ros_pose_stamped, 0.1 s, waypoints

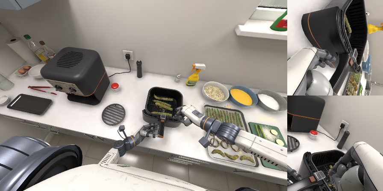R 350 -103 1123, 9 44 -89, 73 58 37, 0, tips 21 44 80, 17 47 124, 6 43 74, -10 40 66, -22 38 60. L 294 -23 1020, 26 -96 13, -75 -11 65, 88, tips 15 5 124, 21 -99 125, 4 -99 125, -12 -99 122, -28 -99 105. Camera 109 14 1648, 54 11 -84, 21 -98 0
right_pose: {position: {x: 0.3500, y: -0.1035, z: 1.1227}, orientation: {x: -0.396, y: -0.888, z: -0.228, w: 0.050}}
right_gripper: {position: 0.0000}
right_thumb: {thumb_x: 0.0214, thumb_y: 0.0437, thumb_z: 0.0803}
right_index: {index_x: 0.0174, index_y: 0.0466, index_z: 0.1241}
right_middle: {middle_x: 0.0059, middle_y: 0.0434, middle_z: 0.0740}
right_ring: {ring_x: -0.0097, ring_y: 0.0400, ring_z: 0.0659}
right_little: {little_x: -0.0222, little_y: 0.0383, little_z: 0.0602}
left_pose: {position: {x: 0.2936, y: -0.0228, z: 1.0204}, orientation: {x: 0.631, y: -0.193, z: 0.398, w: 0.638}}
left_gripper: {position: 0.0882}
left_thumb: {thumb_x: 0.0151, thumb_y: 0.0046, thumb_z: 0.1244}
left_index: {index_x: 0.0210, index_y: -0.0988, index_z: 0.1252}
left_middle: {middle_x: 0.0041, middle_y: -0.0985, middle_z: 0.1252}
left_ring: {ring_x: -0.0124, ring_y: -0.0993, ring_z: 0.1216}
left_little: {little_x: -0.0281, little_y: -0.0991, little_z: 0.1051}

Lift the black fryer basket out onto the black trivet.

right_pose: {position: {x: 0.3457, y: -0.1018, z: 1.1145}, orientation: {x: -0.401, y: -0.885, z: -0.225, w: 0.068}}
right_thumb: {thumb_x: 0.0221, thumb_y: 0.0439, thumb_z: 0.0804}
right_index: {index_x: 0.0171, index_y: 0.0483, index_z: 0.1246}
right_middle: {middle_x: 0.0060, middle_y: 0.0436, middle_z: 0.0744}
right_ring: {ring_x: -0.0097, ring_y: 0.0400, ring_z: 0.0658}
right_little: {little_x: -0.0222, little_y: 0.0383, little_z: 0.0601}
left_pose: {position: {x: 0.2934, y: -0.0227, z: 1.0211}, orientation: {x: 0.631, y: -0.193, z: 0.398, w: 0.638}}
left_gripper: {position: 0.0878}
left_thumb: {thumb_x: 0.0153, thumb_y: 0.0050, thumb_z: 0.1244}
left_index: {index_x: 0.0210, index_y: -0.0985, index_z: 0.1259}
left_middle: {middle_x: 0.0041, middle_y: -0.0986, middle_z: 0.1253}
left_ring: {ring_x: -0.0125, ring_y: -0.0999, ring_z: 0.1216}
left_little: {little_x: -0.0282, little_y: -0.0997, little_z: 0.1045}
